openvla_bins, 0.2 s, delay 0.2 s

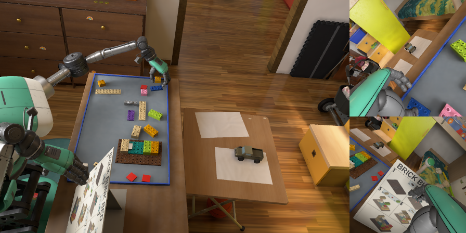R -329 171 893, -12 70 71, 99 6 10, 96, tips 15 -12 123, 21 106 124, 4 106 125, -13 107 122, -28 104 102. L -83 -177 1536, -13 68 73, -95 -29 10, 42, tips 15 -18 124, 24 -76 125, 6 -75 125, -10 -40 66, -22 -39 60. Base. Camera 1821, 11 -70 -71

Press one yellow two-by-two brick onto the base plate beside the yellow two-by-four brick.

128 128 128 128 128 128 255 128 128 128 128 128 128 128 128 128 128 128 128 128 128 128 127 115 146 128 114 114 112 128 128 128 128 128 128 128 128 128 128 128 128 128 128 128 128 128 128
